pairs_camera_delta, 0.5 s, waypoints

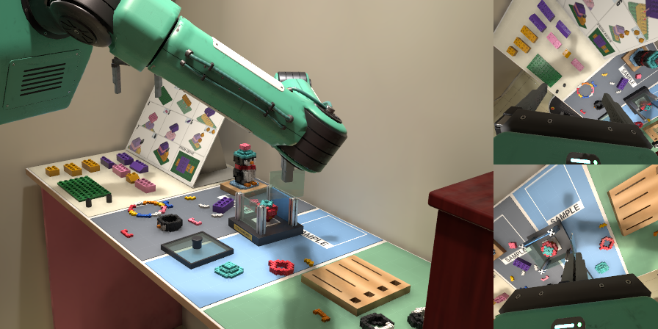R 94 27 1511, -2 94 34, 31 33 -89, 2. L -298 -201 1787, -2 94 34, 95 12 -28, 110. Base. Camera 709, 2 -94 -34

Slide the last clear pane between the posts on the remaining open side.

R: position x=-15 y=-10 z=+38 rotation rx=+0.4 ry=-13.2 rz=-4.7 grip=-2 | L: position x=+0 y=+0 z=+0 | base forward=+0 left=+1 turn_left=+0.0
